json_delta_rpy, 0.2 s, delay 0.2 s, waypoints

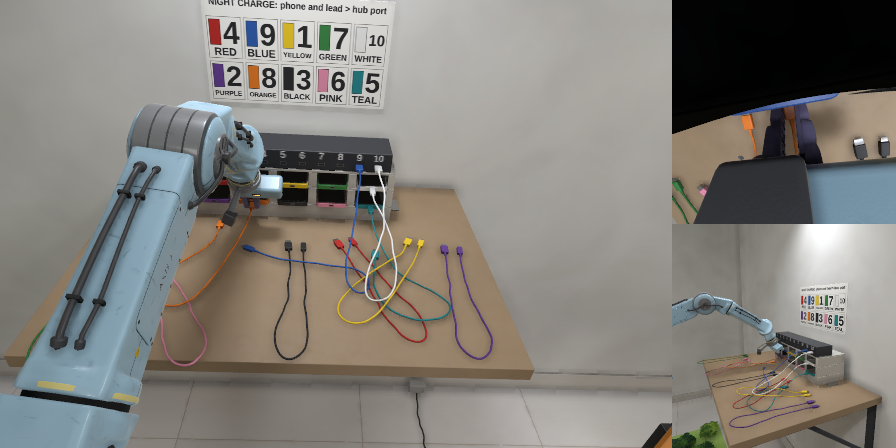R 779 228 57, 42 17 -89, 36 -93 0, 11. Camera 15 -242 609, 78 27 -56, 36 -93 5

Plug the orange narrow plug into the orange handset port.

{"arm": {"position": {"x": 6.4, "y": 2.8, "z": -0.2}, "rotation": {"roll": 0.1, "pitch": -1.0, "yaw": -0.3}, "grip": 0.00}}
